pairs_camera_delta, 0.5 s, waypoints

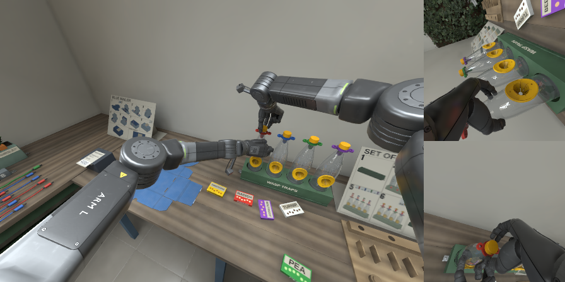R 226 -59 646, 0 81 59, 69 -43 58, 39, tips 15 20 124, 24 74 126, 6 74 125, -10 42 63, -21 39 58. L 224 28 704, 37 -20 91, -92 -23 32, 52, tips 15 -13 125, 23 -81 125, 6 -80 125, -10 -43 56, -22 -41 51. Base. Head 0 36. Camera 646, 0 -80 -59

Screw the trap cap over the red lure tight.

R: position x=+0 y=+0 z=+0 rotation rx=+0.1 ry=-48.0 rz=-34.7 grip=-1 thumb thumb_x=+0 thumb_y=+0 thumb_z=+0 index index_x=-1 index_y=-1 index_z=+0 middle middle_x=+0 middle_y=+0 middle_z=+0 ring ring_x=+0 ring_y=-1 ring_z=+2 little little_x=+0 little_y=+0 little_z=+1 | L: position x=+0 y=+0 z=+0 rotation rx=-0.1 ry=+0.0 rz=-0.1 grip=-15 thumb thumb_x=+4 thumb_y=-31 thumb_z=-7 index index_x=-1 index_y=+17 index_z=-2 middle middle_x=+0 middle_y=+16 middle_z=-4 ring ring_x=+0 ring_y=+0 ring_z=+0 little little_x=+1 little_y=+1 little_z=+1 | head pan=+0.1 tilt=+0.1
